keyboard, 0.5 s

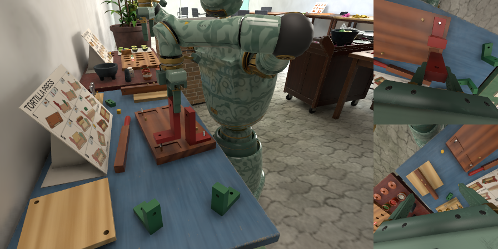R -180 150 1078, 0 100 0, -10 0 -99, 110. L -47 289 607, 0 100 -1, 37 0 -93, 44. Base. Camera 483, -2 51 86, 100 3 0

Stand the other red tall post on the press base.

L> a1 f10 w3 x10
